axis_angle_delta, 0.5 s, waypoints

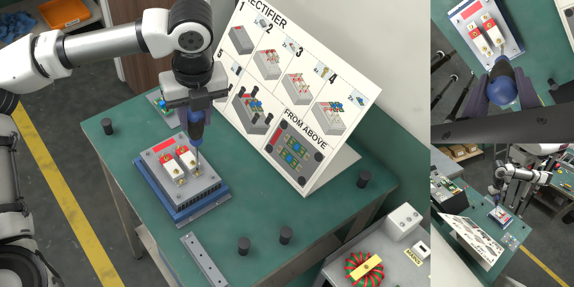R 601 235 244, -1 1 -100, 100 -9 -1, 33. Base. Camera 429 -288 906, 23 55 -80, 93 -38 0

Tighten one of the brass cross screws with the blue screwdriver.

position: 0.0 -0.1 -0.7; rotation: 0.00 0.00 1.00 19.8; gripper: 2.4
base: 0.0 0.0 0.0
